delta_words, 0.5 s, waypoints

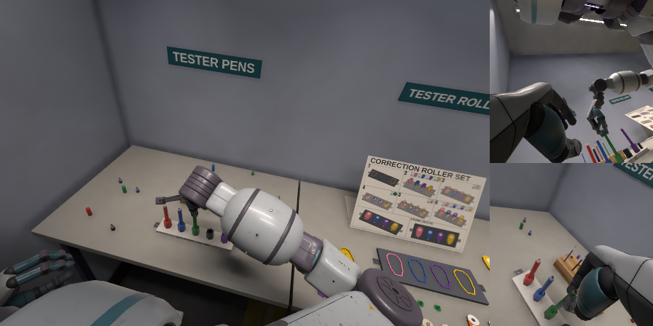R -117 612 540, -2 100 5, -19 -5 98, 0, tips 21 44 153, 24 71 155, 9 55 79. L -418 632 323, 74 26 62, -20 96 -17, 30, tips 22 -33 154, 30 -83 155, 6 -84 154. Base. Camera 1598, 5 60 80, 100 -8 0

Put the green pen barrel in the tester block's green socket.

R down 8 tipaway 0t501508498i501493498m500500500 L right 0 open 1t500500500i500500500m500500500 B500500500
